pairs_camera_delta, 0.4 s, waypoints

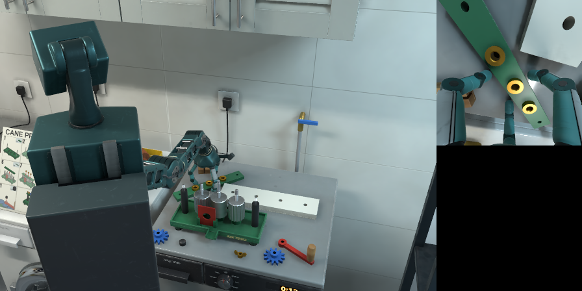R -41 142 1753, 2 85 53, -52 46 -72, 74, tips 0 -45 152, 40 23 152, -39 23 152. Base. Camera 1929, -2 -84 -54

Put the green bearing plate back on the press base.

position x=+0 y=+0 z=+1 rotation rx=+0.2 ry=+0.0 rz=-0.1 grip=-26 thumb thumb_x=+0 thumb_y=+18 thumb_z=+0 index index_x=-3 index_y=-2 index_z=+0 middle middle_x=+16 middle_y=-9 middle_z=+0 | base forward=+0 left=+0 turn_left=+0.0
